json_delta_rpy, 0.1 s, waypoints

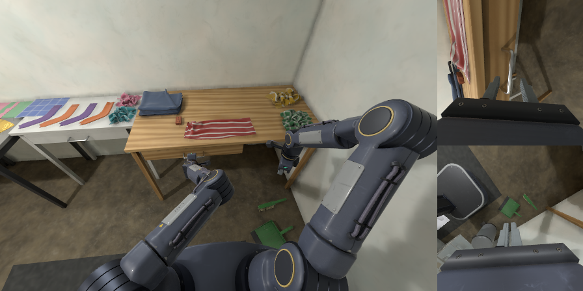R 451 -338 925, 0 0 -100, 87 -49 0, 4. L 688 81 753, 76 0 -64, -64 0 -76, 44. Base. Head -6 49. Camera 51 -10 1600, 65 -6 -75, -10 -100 0

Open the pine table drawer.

{"right": {"position": {"x": 0.9, "y": 0.5, "z": -0.3}, "rotation": {"roll": -0.1, "pitch": 0.1, "yaw": 0.6}, "grip": 0.06}, "left": {"position": {"x": 6.0, "y": 0.8, "z": -5.6}, "rotation": {"roll": -0.1, "pitch": 0.0, "yaw": 0.3}}, "base": {"forward": -0.6, "left": 0.0, "turn_left": 0.0}, "head": {"pan": -0.3, "tilt": 0.0}}
